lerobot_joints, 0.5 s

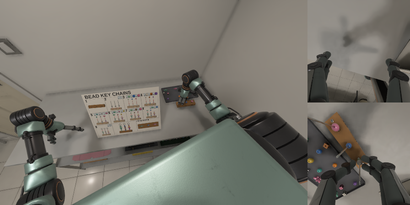R joints 7 39 99 40 -103 -127, 444 -427 854, 0 0 -100, -68 73 0, 13, tips 0 -15 145, 12 14 147, -12 14 147. L joints 23 17 90 17 -113 90, 522 340 876, 0 0 -100, 0 -100 0, 126, tips 0 75 145, 12 -74 147, -12 -74 147. Torso joints 734. Base. Camera 119 -33 1486, 52 -26 -81, -44 -90 0
{"right_j1.pos": 6.7, "right_j2.pos": 38.7, "right_j3.pos": 98.8, "right_j4.pos": 39.5, "right_j5.pos": -103.3, "right_j6.pos": -127.3, "right_grip.pos": 10, "right_thumb_x.pos": 0.0, "right_thumb_y.pos": -15.4, "right_thumb_z.pos": 145.4, "right_index_x.pos": 11.5, "right_index_y.pos": 14.0, "right_index_z.pos": 146.5, "right_middle_x.pos": -11.5, "right_middle_y.pos": 14.4, "right_middle_z.pos": 146.8, "left_j1.pos": 23.3, "left_j2.pos": 16.9, "left_j3.pos": 89.9, "left_j4.pos": 16.9, "left_j5.pos": -113.2, "left_j6.pos": 90.0, "left_grip.pos": 100, "left_thumb_x.pos": 0.0, "left_thumb_y.pos": 75.1, "left_thumb_z.pos": 145.4, "left_index_x.pos": 11.5, "left_index_y.pos": -74.1, "left_index_z.pos": 146.5, "left_middle_x.pos": -11.5, "left_middle_y.pos": -74.1, "left_middle_z.pos": 146.5, "t1.pos": 734.2, "forward.pos": 0.0, "left.pos": 0.0, "turn_left.pos": 0.0}

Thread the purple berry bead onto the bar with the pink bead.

{"right_j1.pos": 10.8, "right_j2.pos": 44.3, "right_j3.pos": 104.5, "right_j4.pos": 47.1, "right_j5.pos": -110.8, "right_j6.pos": -122.2, "right_grip.pos": 10, "right_thumb_x.pos": 0.0, "right_thumb_y.pos": -15.8, "right_thumb_z.pos": 145.4, "right_index_x.pos": 11.5, "right_index_y.pos": 13.5, "right_index_z.pos": 146.5, "right_middle_x.pos": -11.5, "right_middle_y.pos": 14.2, "right_middle_z.pos": 146.9, "left_j1.pos": 23.3, "left_j2.pos": 16.9, "left_j3.pos": 89.9, "left_j4.pos": 16.9, "left_j5.pos": -113.2, "left_j6.pos": 89.9, "left_grip.pos": 100, "left_thumb_x.pos": 0.0, "left_thumb_y.pos": 75.2, "left_thumb_z.pos": 145.4, "left_index_x.pos": 11.5, "left_index_y.pos": -74.1, "left_index_z.pos": 146.5, "left_middle_x.pos": -11.5, "left_middle_y.pos": -74.1, "left_middle_z.pos": 146.5, "t1.pos": 734.1, "forward.pos": 0.0, "left.pos": 0.1, "turn_left.pos": 0.0}
